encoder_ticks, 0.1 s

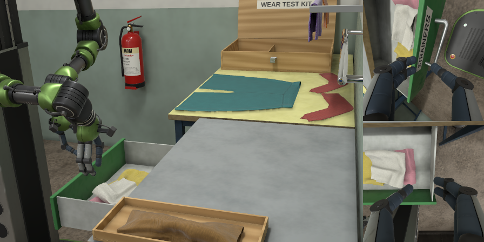R joints 9 -18 109 40 -98 81, 338 -188 862, 1 0 -100, 6 -100 0, 40, tips 0 -29 146, 12 28 147, -12 28 147. L joints -83 -27 106 8 -77 85, 163 28 806, 53 0 -85, -84 -8 -53, 27, tips 0 23 145, 12 -22 146, -12 -21 146. Torso joints 745. Base. Camera 974 -1205 1405, -32 89 -34, 95 32 -5
2146,1844,3284,2500,933,2970,40,0,-29,146,12,28,147,-12,28,147,1103,1735,3255,2141,1176,3014,27,0,23,145,12,-22,146,-12,-21,146,745,0,0,2048

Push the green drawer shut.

2189,1854,3312,2492,865,2955,40,0,-30,145,12,29,147,-12,29,147,1103,1735,3255,2141,1176,3014,28,0,23,145,12,-22,147,-12,-22,147,745,0,0,2048
